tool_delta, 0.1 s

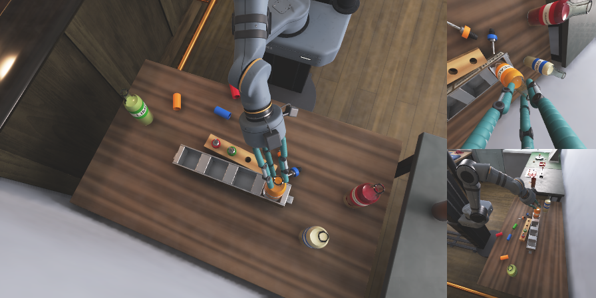R 74 783 163, 22 79 -58, 95 -31 -6, 32. Camera 984, -8 95 30, 100 8 0

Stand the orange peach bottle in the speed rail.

R506498506500500500468
